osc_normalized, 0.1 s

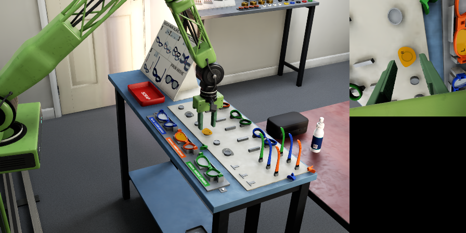R 817 12 888, 0 0 -100, -98 -17 0, 47. Base. Camera 342 -1297 1705, 22 85 -49, 97 -25 1

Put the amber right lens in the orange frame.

[0.000, 0.000, -0.024, 0.000, 0.000, 0.000, 0.10, 0.000, 0.000, 0.000]
